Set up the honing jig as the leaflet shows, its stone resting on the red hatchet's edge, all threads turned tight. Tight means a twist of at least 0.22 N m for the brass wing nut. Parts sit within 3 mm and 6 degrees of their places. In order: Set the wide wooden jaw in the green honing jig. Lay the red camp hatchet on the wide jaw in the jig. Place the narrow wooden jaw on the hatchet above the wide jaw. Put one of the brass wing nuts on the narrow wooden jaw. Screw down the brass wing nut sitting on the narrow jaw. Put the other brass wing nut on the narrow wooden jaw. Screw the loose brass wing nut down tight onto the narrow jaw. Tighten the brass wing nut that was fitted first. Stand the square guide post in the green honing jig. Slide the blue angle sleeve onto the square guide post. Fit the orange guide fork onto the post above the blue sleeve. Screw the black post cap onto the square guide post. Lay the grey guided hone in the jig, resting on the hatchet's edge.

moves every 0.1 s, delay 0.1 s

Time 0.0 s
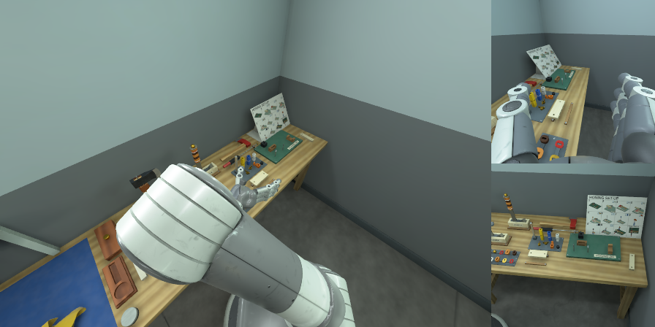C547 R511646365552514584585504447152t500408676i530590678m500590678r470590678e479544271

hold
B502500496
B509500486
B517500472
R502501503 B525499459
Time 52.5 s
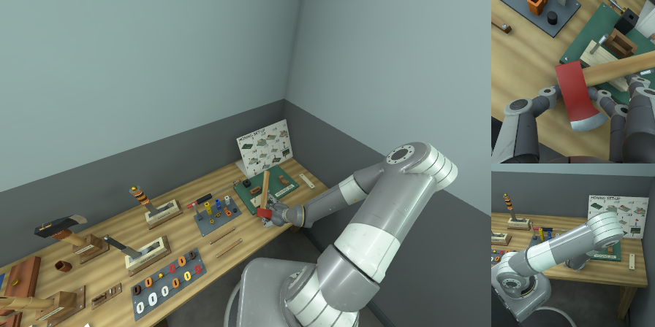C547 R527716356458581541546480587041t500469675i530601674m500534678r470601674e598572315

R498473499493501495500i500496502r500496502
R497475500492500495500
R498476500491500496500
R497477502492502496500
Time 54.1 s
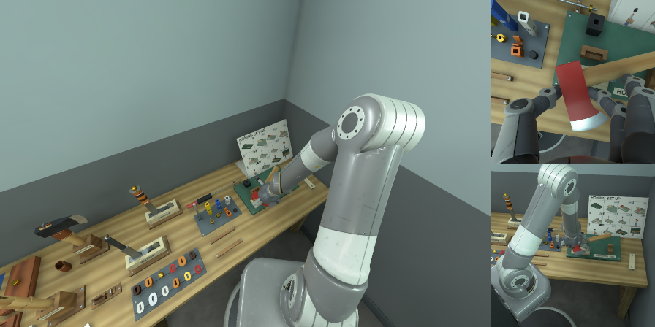C547 R518697369479593530576496565041t500469675i530595677m500534678r470594677e554543313

R498498513501510499500
R499498512502510500500
R501498510502510500500
R502498510501510499500
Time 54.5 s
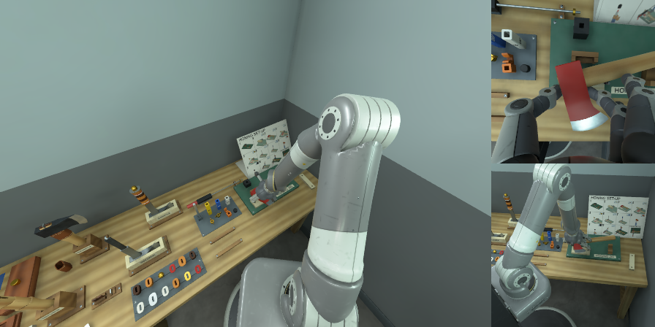C547 R518698375484593533585496552041t500469675i530595677m500534678r470594677e546543315

R501499509501509499500
R502499509501509499500
R504499509501509499500
R503499509501509499500
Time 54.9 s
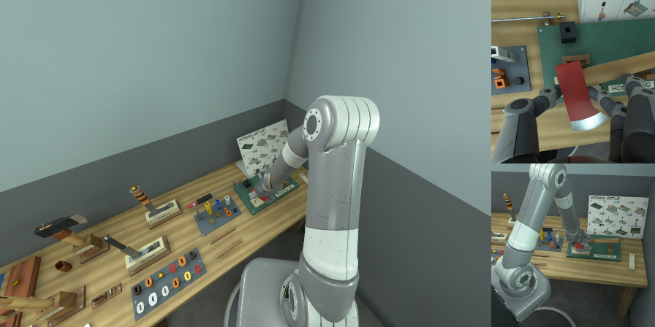C547 R519699379489593535592496538041t500469675i530595677m500534678r470594677e539544316

R502500508501509499500
R502499507501508500500
R503499505501506500500
R502498503501503499500
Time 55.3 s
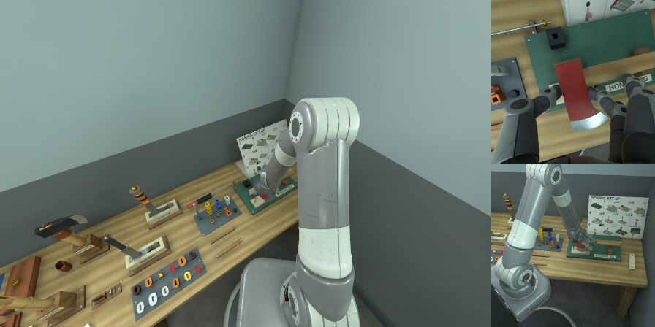C547 R520700383494593536597496526041t500469675i530595677m500534678r470594677e533545318

hold
hold
R501496499501500499500
hold
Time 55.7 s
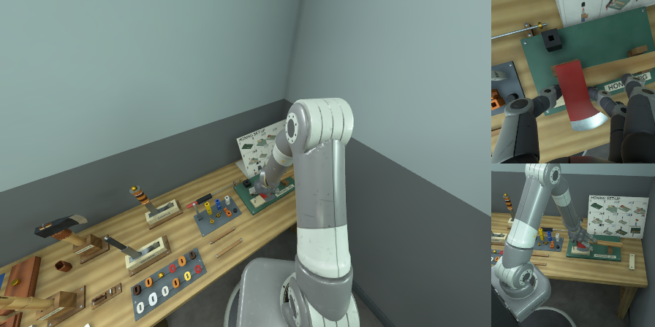C547 R520700384495593536597496523041t500469675i530595677m500534678r470594677e531546318

hold
hold
hold
hold
R500500497503500499500
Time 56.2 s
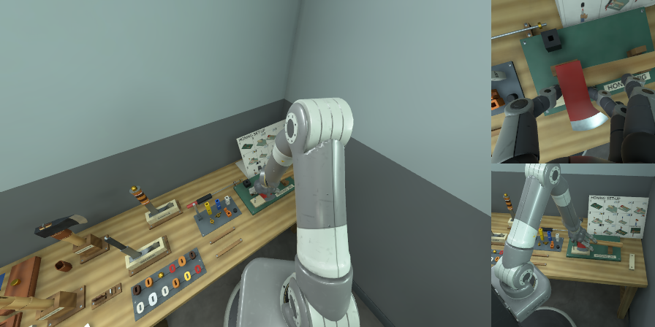C547 R520700384495593537597496523041t500469675i530595677m500534678r470594677e531546318

R499503495506499500500
R499506495507498500500
R500508496506498500500
R499510497
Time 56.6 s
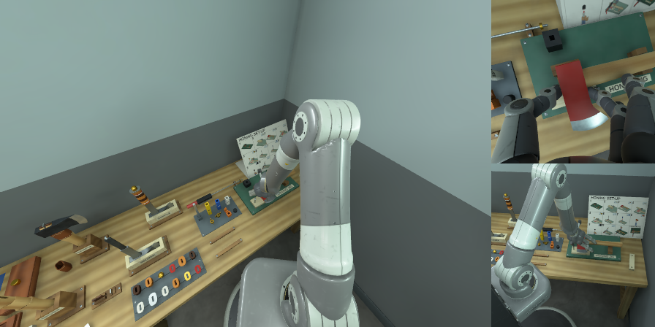C547 R519703383495590544597494524041t500469675i530595677m500534678r470594677e536548321

R500511498501500500500
R500510499
R500509499
R500508497
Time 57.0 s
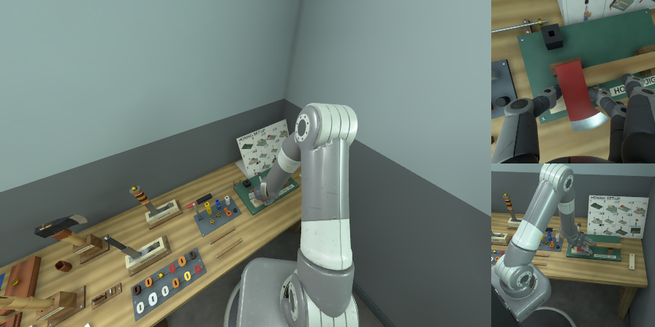C547 R519708383494589545597494524041t500469675i530595677m500534678r470594677e539552326

R501508497
R502509497
R504506497
R504505498501499499500
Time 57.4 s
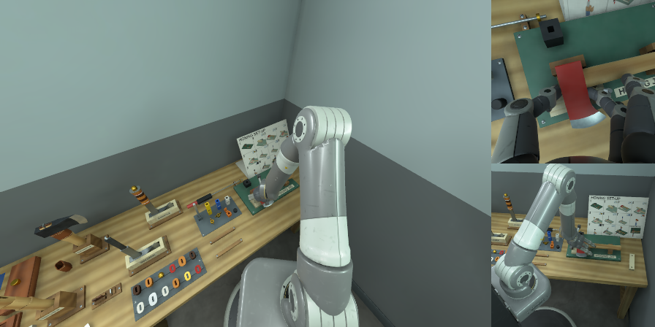C547 R519712383494589545597495524041t500469675i530595677m500534678r470594677e539555329

R505505499
R505503499501499499500
hold
hold
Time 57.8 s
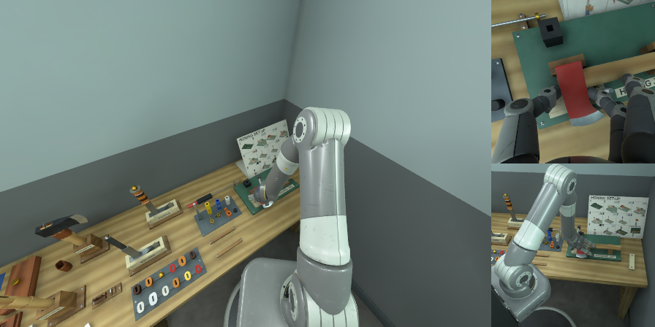C547 R519713384494589546597494523041t500469675i530595677m500533678r470594677e540557330

R501497500500500499500
hold
R501498499
hold
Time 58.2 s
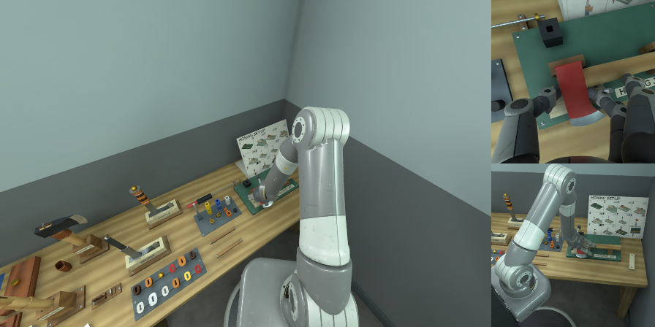C547 R519713384495589546597494523041t500469675i530595677m500534678r470594677e539557330

R500497499
hold
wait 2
R501498499t500520493m500467488
R503503499t500510497m500483495
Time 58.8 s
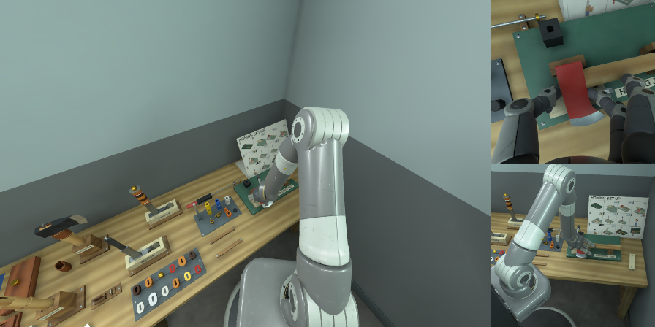C547 R518713384495589546597494523041t500469675i530595677m500534678r470594677e539556330

R505506499499499500500t500499500m500500501
R505505499t500498500m500502500
R504505499500500500500t500498500m500504500
R503505500502503501500t500498500m500505500
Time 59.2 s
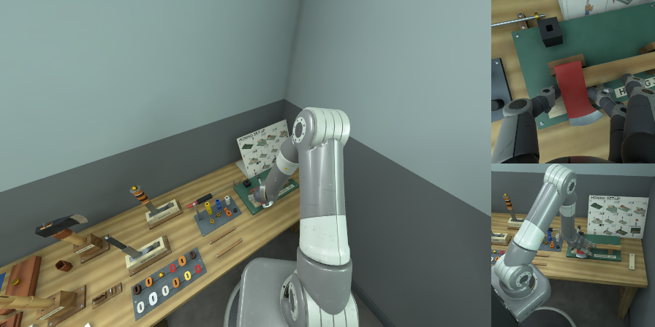C547 R519713384495589546597494523044t500466676i530595677m500534679r470594677e540557331

R502504500503507502500m500504500
R502504501505510502500m500503500
R500504502505510502500m500500499
R500503503504509502500m500499500
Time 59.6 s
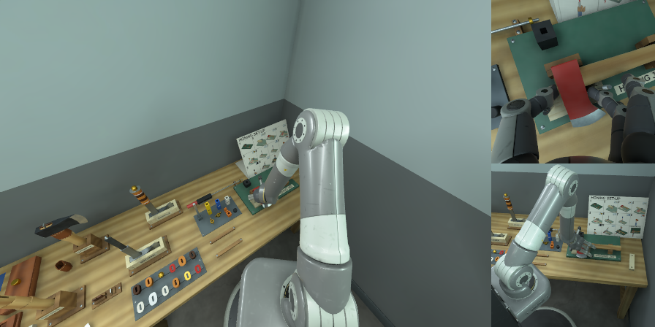C547 R520714384497586551599496514051t500464675i530595677m500538679r470594677e540559332

R501503503503506501500
R501501502502503500500
R501501503t500502500
R501501503500501500500
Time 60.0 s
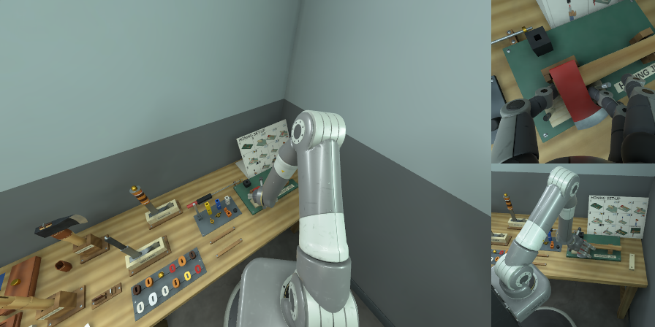C547 R520714385500584555600497505051t500463676i530595677m500537678r470594677e540561333

Rt500503500
R502501502t500504499
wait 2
Rt500505499
Rm500499500
hold
Rt500506499
hold
Rt500502500i500530480m500495500r500530480
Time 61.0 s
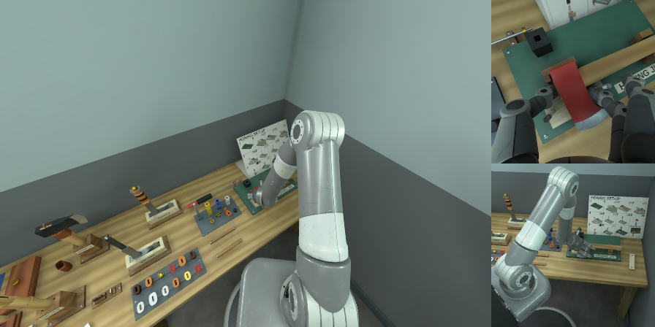C547 R520715386500584555600497505051t500463676i530595677m500537678r470594677e540561334

Rt500500501m500494499
hold
Rt500503500i500509493m500497499
Rt500509498i500498502m500490498r500499501
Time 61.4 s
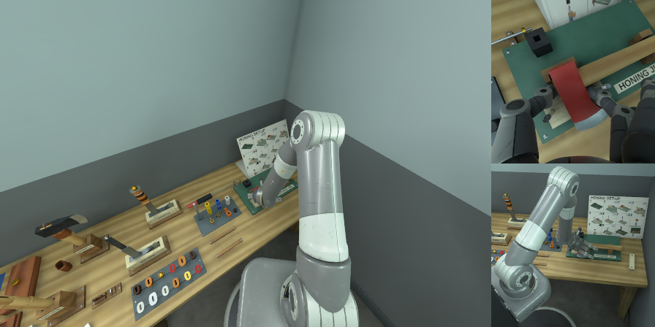C547 R520715386500584555600497505050t500461676i530622659m500534678r470621659e540561334

Rt500515496i500493506m500483495r500494505
Rt500517496m500480495r500492506
R501500500i500492506r500492506
R502500499t500515497i500492506r500492506
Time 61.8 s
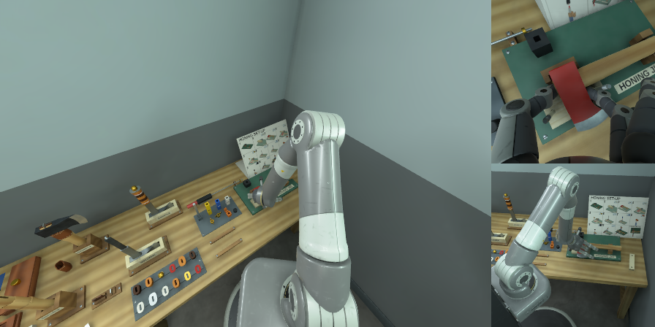C547 R520715386500584555600497505047t500462676i530619662m500533678r470619662e540561334

R502500498500500500500i500492506r500492505
R502500497i500492505r500492505
R502500496t500516496i500492505r500492505
R502500496500500500500i500492505m500482495r500493504
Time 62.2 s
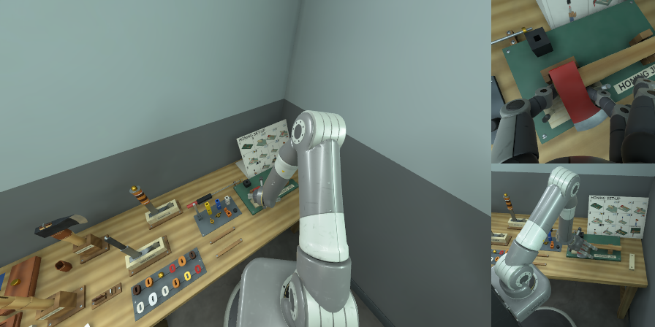C547 R520715385499584555600497506047t500462676i530610669m500532678r470609668e541561333

R502500496i500492504r500493504
Ri500494503r500493504
hold
Ri500496502r500494503
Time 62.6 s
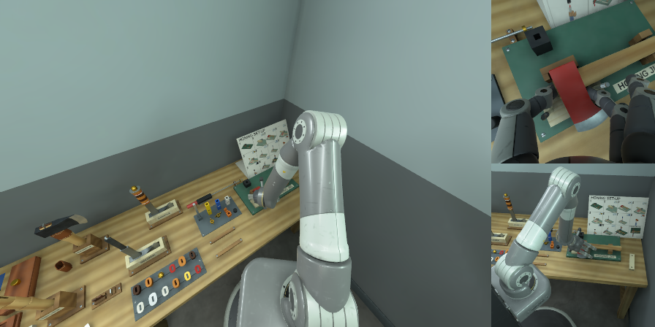C547 R520715385499583555600497507047t500462676i530600674m500532678r470601673e541561333

hold
hold
Ri500497501r500498501
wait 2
R501500496
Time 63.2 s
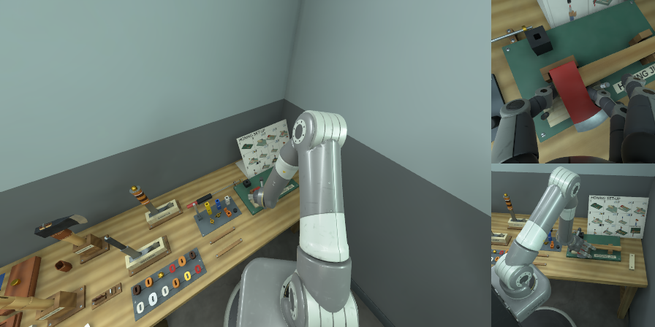C547 R520715385499583555600497507047t500462676i530594676m500532678r470595676e541561333

hold
R502500495
hold
hold
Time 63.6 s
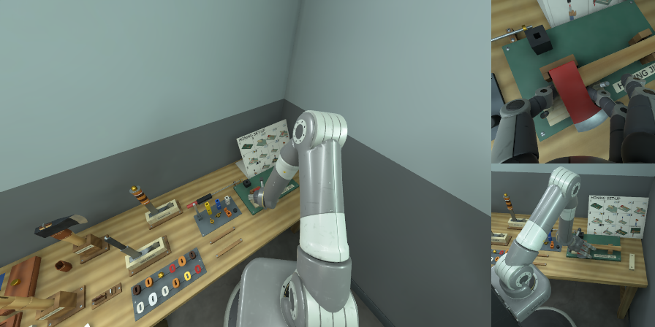C547 R521715384499583555600497507047t500462676i530594676m500532678r470594676e542561333

R501501496t500511497m500486496
R501501497t500504499m500495499
R501500498499502501500t500499500m500501500
R500500499t500498500m500502500
R500500499500503501500t500498500m500503500
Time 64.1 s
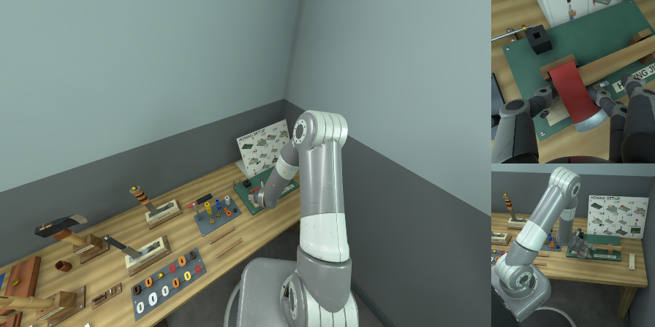C547 R521715384499583555600497507049t500461676i530594676m500533678r470594676e542561333

R500500500m500502500
R500500501500501500500
hold
Rm500501500
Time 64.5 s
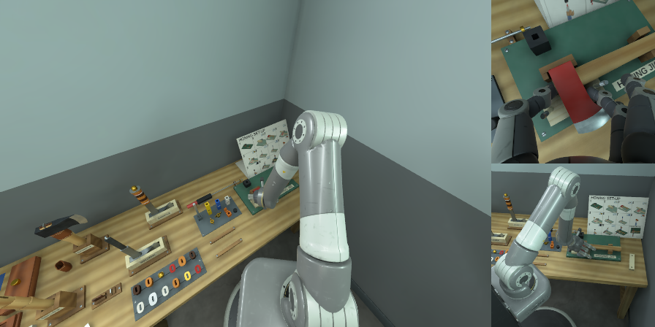C547 R521715384500583555600497504053t500459676i530594676m500535678r470594676e541561333

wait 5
R498492501
R496483501
R496475502
R498471506499497498500t500496500i500506497m500506500r500506497
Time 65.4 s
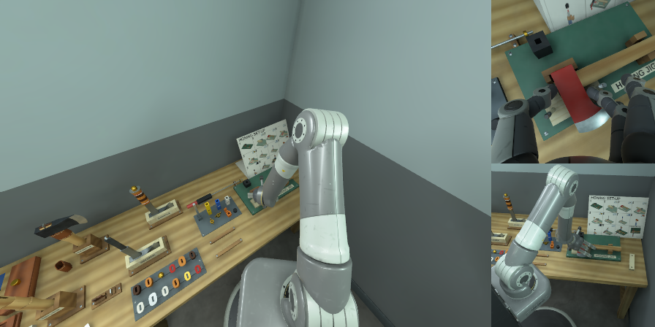C547 R520711385500583555600497504054t500459676i530594676m500536678r470594676e540558331

R508473521496487494500t500488500i500516491m500514500r500518491
R520478536494477490500t500480500i500520489m500522500r500520489
R527482544493472488500t500475500i500520488m500527500r500519488
R530484545492471487500t500471500i500515489m500528500r500512491
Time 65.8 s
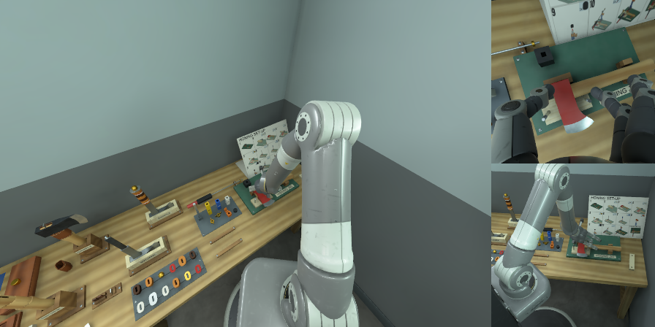C547 R523700394497586551597489523074t500450676i530607670m500548678r470609669e539549323

R533487542492470486500t500473500i500510492m500526499r500510492
R538490537492471486500r500507494
R546494530493473487500i500504497
R549498524493474487500
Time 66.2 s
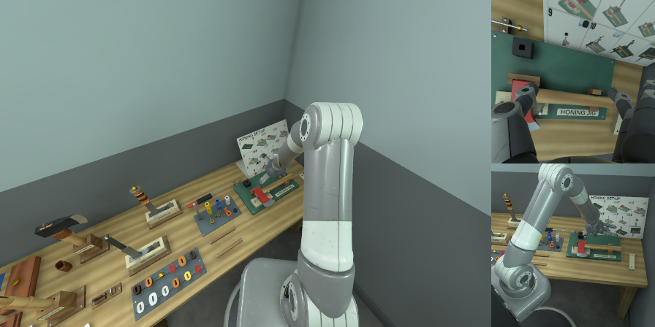C547 R538694412496592538573477565136t500419677i530623658m500579678r470622659e542551325

R550500519493475488500
R551500516492476489500i500501499m500501500
R553500513492477490500
R553500510492477491500i500502498
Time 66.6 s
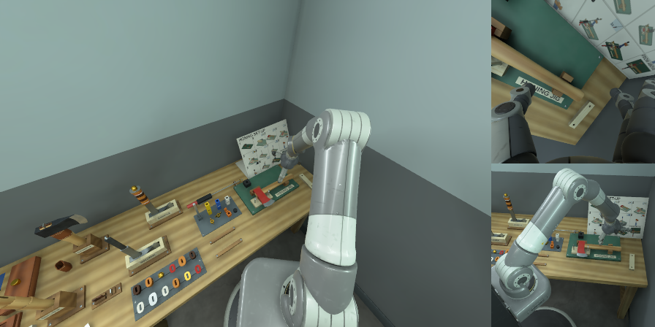C547 R561693420500597526537476590142t500416676i530623658m500582678r470624657e553559331

R553500505492477492500
R553503502492476494500
R549514499491474497500
R543527496491472499500
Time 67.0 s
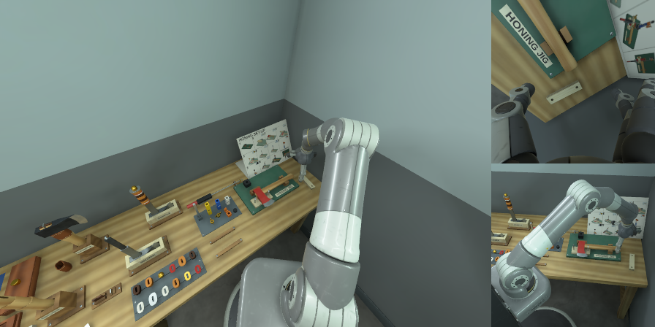C547 R584694423504599514499486599144t500415676i530623659m500583678r470624657e566568334

R536535496492473501500
R528535496494477502500i500503497
R517529497496486501500
R507521499499494500500
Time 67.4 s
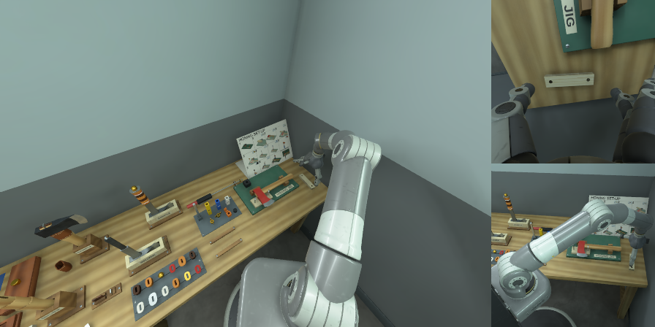C547 R600707421500600502460498592144t500415676i530623659m500583678r470624657e578586338

R501511500500498500500
hold
hold
R499500500
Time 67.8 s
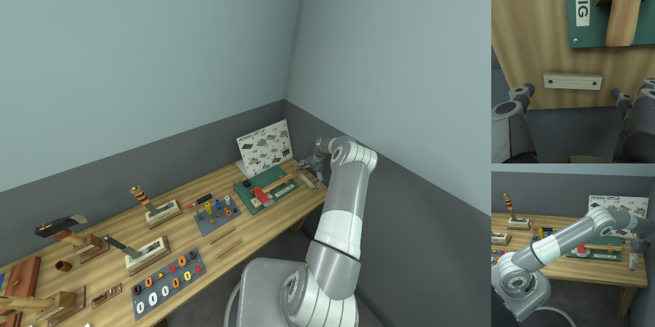C547 R603713421499600501455499589144t500415676i530622659m500583678r470624657e580592339

hold
hold
hold
R499506499
R498513499
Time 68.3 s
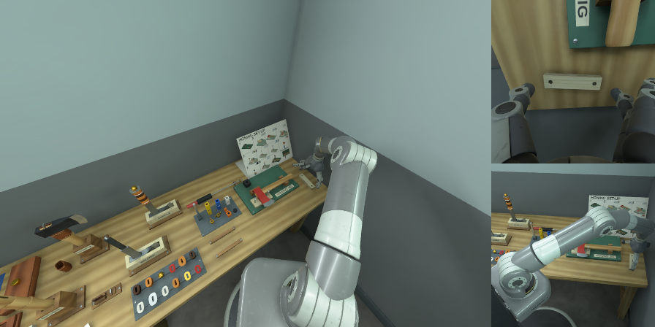C547 R602713421499600501455499589144t500415676i530622659m500583678r470624657e580592339

R498517500
R499517501
R499515500
R500511500
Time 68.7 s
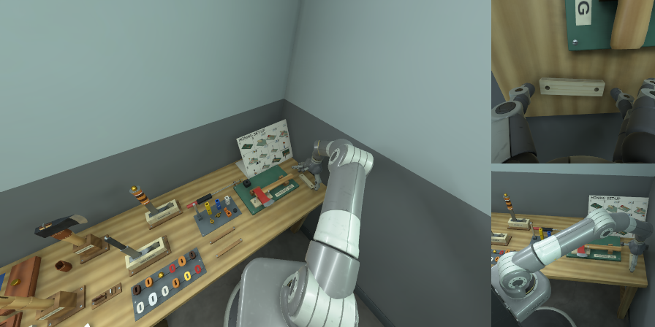C547 R602720421499600501455499589144t500415676i530622659m500583678r470624657e580596341

R500505500
R500502499
hold
Rt500504499i500502498m500495500
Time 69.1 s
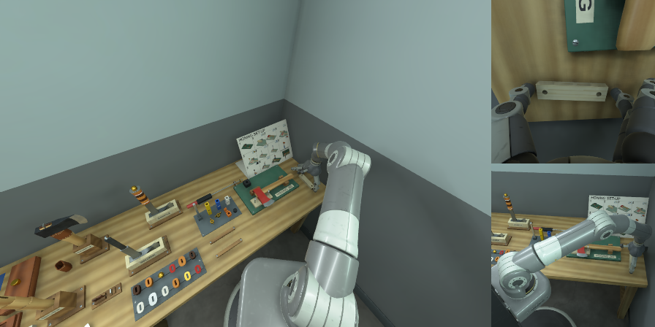C547 R601723420499600501455499589144t500415676i530622659m500583678r470624657e580598341

Rm500494500
Rt500504500m500494500
Rt500504500m500495500
Rm500495500
Rt500504500m500494500
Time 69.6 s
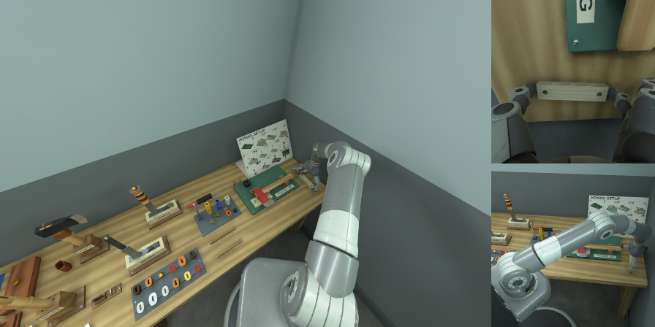C547 R602723420499600501455499589133t500419676i530621660m500576678r470624657e580598341

Rt500504500m500494500
Rt500504500m500494500
Rt500506502i500502498m500490502r500498502
Rt500513503i500498501m500479502r500495505
Rt500520503i500495504m500469501r500493506
